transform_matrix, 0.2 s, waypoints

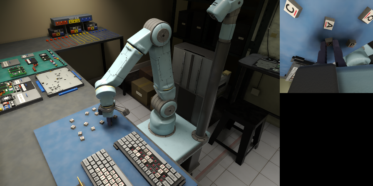R 368 -66 880, -1 1 -100, -66 -75 0, 15. Camera 672 555 1508, -52 -65 -56, -78 62 1
matrix: 0.750 -0.661 -0.006 0.368 -0.661 -0.750 0.005 -0.066 -0.008 0.001 -1.000 0.880; gripper: 0.015

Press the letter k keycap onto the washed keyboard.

matrix: 0.750 -0.661 -0.007 0.368 -0.661 -0.750 0.005 -0.066 -0.009 0.000 -1.000 0.882; gripper: 0.011
